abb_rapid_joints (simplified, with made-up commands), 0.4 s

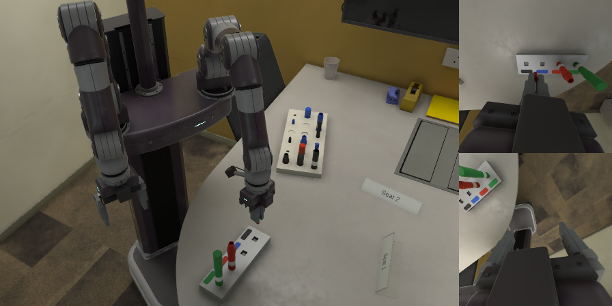R joints 15 4 27 118 0 30 -15, 342 -264 318, 0 0 -100, 0 -100 0, 94. L joints -17 35 33 83 -2 29 30, 459 74 198, 1 2 -100, 20 -98 -1, 7. Torso joints 809. Base. Camera 1148 -443 1184, -64 40 -65, 54 84 -1
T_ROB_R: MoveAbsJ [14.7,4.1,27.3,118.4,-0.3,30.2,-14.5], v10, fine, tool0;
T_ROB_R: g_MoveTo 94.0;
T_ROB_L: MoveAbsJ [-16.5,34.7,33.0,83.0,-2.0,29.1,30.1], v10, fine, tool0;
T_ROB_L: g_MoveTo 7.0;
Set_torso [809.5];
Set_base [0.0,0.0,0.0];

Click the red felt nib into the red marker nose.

T_ROB_R: MoveAbsJ [14.8,4.1,27.3,118.4,-0.1,30.2,-14.6], v10, fine, tool0;
T_ROB_L: MoveAbsJ [-26.5,42.4,28.0,73.5,-0.9,35.9,32.2], v300, fine, tool0;
T_ROB_L: g_MoveTo 0.2;
Set_base [0.0,0.1,0.0];
